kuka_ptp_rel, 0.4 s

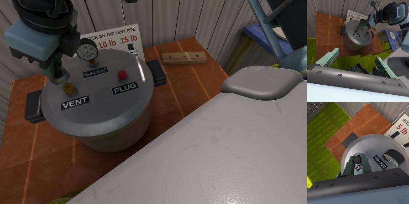R joints 141 27 -93 110 -89 67 -138, 500 -3 317, 34 34 -88, 70 -71 0, 21. L joints 117 88 -22 139 -45 79 39, 273 239 477, 45 -62 -65, -59 -75 31, 110. Torso joints 372. Base. Head -36 57. Camera 183 -41 539, 44 -32 -84, -59 -81 0

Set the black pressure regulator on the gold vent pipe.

R: PTP_REL {A1 -1.88, A2 0.14, A3 -1.29, A4 1.14, A5 -2.81, A6 -1.41, A7 1.24}
R: GRIP(0.4)
L: PTP_REL {A1 0.00, A2 -0.06, A3 -0.02, A4 -0.01, A5 -0.05, A6 0.02, A7 0.03}
